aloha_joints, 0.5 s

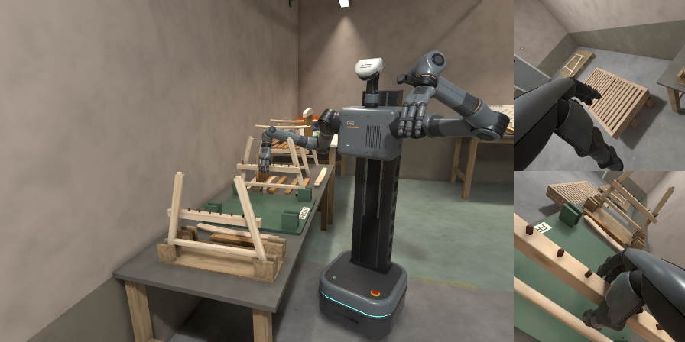R joints -44 25 64 117 88 -94 -58, 142 -580 195, -4 2 -100, 93 37 -3, 55, tips 17 11 123, 27 82 125, 6 82 124, -16 83 121. L joints 52 82 -12 119 81 -97 45, 530 294 549, 0 0 -100, -100 0 0, 96, tips 17 13 122, 29 -106 123, 6 -107 125, -18 -107 121. Torso joints 593. Base. Camera 1582 531 703, -74 -62 -27, -63 77 -4
[0.913, 1.427, -0.201, 2.076, 1.422, -1.700, 0.782, 1.00, 0.017, 0.013, 0.122, 0.029, -0.106, 0.123, 0.006, -0.107, 0.125, -0.018, -0.107, 0.121, -0.769, 0.444, 1.116, 2.048, 1.528, -1.649, -1.007, 0.58, 0.017, 0.011, 0.123, 0.027, 0.082, 0.125, 0.006, 0.082, 0.124, -0.016, 0.083, 0.121, 0.593, 0.000, 0.000, 0.000]

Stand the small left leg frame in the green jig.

[0.913, 1.427, -0.201, 2.076, 1.421, -1.700, 0.782, 1.00, 0.017, 0.013, 0.122, 0.029, -0.106, 0.123, 0.006, -0.107, 0.125, -0.018, -0.107, 0.121, -0.784, 0.491, 1.201, 2.089, 1.604, -1.706, -0.929, 0.59, 0.016, 0.010, 0.123, 0.027, 0.083, 0.125, 0.006, 0.083, 0.124, -0.016, 0.082, 0.121, 0.593, 0.000, 0.000, 0.000]
